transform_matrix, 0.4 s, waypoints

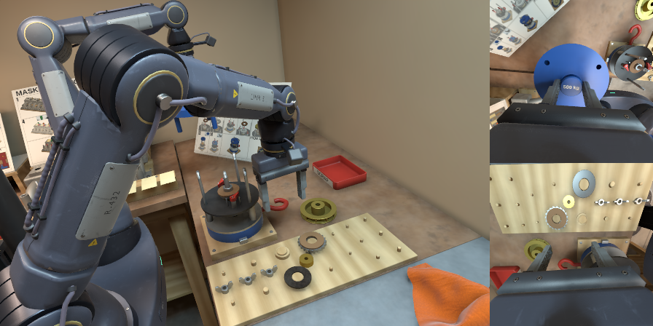R 489 -22 131, -1 0 -100, -100 -7 1, 78. L 372 346 313, 0 0 -100, 0 -100 0, 43. Base. Camera 300 -563 525, 19 87 -45, 95 -28 -16
right matrix: 0.072 -0.997 -0.006 0.489 -0.997 -0.072 -0.001 -0.022 0.001 0.006 -1.000 0.131; gripper: 0.078
left matrix: 1.000 -0.001 -0.001 0.372 -0.001 -1.000 0.001 0.346 -0.001 -0.001 -1.000 0.313; gripper: 0.043
base: 0.000 0.000 0.000

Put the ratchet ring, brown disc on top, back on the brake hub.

right matrix: -0.070 -0.998 -0.002 0.528 -0.998 0.070 0.000 -0.062 0.000 0.002 -1.000 0.069
left matrix: 1.000 0.000 -0.001 0.372 0.000 -1.000 0.001 0.346 -0.001 -0.001 -1.000 0.314; gripper: 0.034
